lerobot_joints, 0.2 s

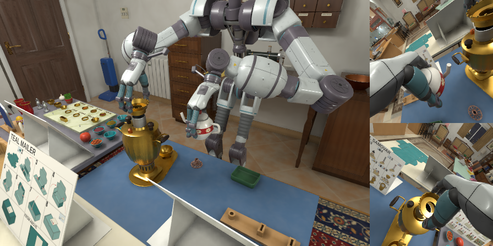R joints 74 32 -56 108 40 -89 49, 729 -44 310, -1 -1 -100, 99 16 -1, 87, tips 21 5 153, 31 113 155, 6 112 154. L joints 55 47 -47 125 29 -94 64, 627 184 233, 0 0 -100, -99 -16 0, 98, tips 22 1 155, 30 -119 157, 6 -115 155. Torso joints 530. Base. Camera 1222 633 662, -66 -57 -49, -64 77 -4
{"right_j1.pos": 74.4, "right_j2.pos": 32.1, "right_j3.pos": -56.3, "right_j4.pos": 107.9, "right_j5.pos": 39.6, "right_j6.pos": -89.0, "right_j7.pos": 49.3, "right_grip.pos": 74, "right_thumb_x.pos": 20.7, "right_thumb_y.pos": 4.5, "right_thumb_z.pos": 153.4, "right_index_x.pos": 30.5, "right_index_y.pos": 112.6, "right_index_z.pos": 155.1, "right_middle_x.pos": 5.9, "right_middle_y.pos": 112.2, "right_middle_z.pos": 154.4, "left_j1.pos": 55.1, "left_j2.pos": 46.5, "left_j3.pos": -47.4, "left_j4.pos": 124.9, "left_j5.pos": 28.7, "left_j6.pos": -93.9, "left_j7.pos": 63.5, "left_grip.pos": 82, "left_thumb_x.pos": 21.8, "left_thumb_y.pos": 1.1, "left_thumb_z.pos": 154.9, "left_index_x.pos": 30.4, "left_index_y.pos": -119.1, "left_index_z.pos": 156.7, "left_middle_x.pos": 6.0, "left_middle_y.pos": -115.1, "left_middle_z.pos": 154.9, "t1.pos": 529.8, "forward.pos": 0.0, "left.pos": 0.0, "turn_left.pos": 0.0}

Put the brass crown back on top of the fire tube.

{"right_j1.pos": 73.7, "right_j2.pos": 32.1, "right_j3.pos": -56.6, "right_j4.pos": 107.9, "right_j5.pos": 38.5, "right_j6.pos": -88.0, "right_j7.pos": 49.5, "right_grip.pos": 61, "right_thumb_x.pos": 22.7, "right_thumb_y.pos": 33.5, "right_thumb_z.pos": 152.4, "right_index_x.pos": 28.5, "right_index_y.pos": 95.6, "right_index_z.pos": 155.1, "right_middle_x.pos": 5.6, "right_middle_y.pos": 100.3, "right_middle_z.pos": 153.5, "left_j1.pos": 55.1, "left_j2.pos": 46.5, "left_j3.pos": -47.4, "left_j4.pos": 125.0, "left_j5.pos": 28.8, "left_j6.pos": -93.9, "left_j7.pos": 63.5, "left_grip.pos": 70, "left_thumb_x.pos": 21.8, "left_thumb_y.pos": -23.8, "left_thumb_z.pos": 156.8, "left_index_x.pos": 29.7, "left_index_y.pos": -106.3, "left_index_z.pos": 158.9, "left_middle_x.pos": 6.4, "left_middle_y.pos": -103.4, "left_middle_z.pos": 153.5, "t1.pos": 530.1, "forward.pos": -0.1, "left.pos": -0.1, "turn_left.pos": 0.0}
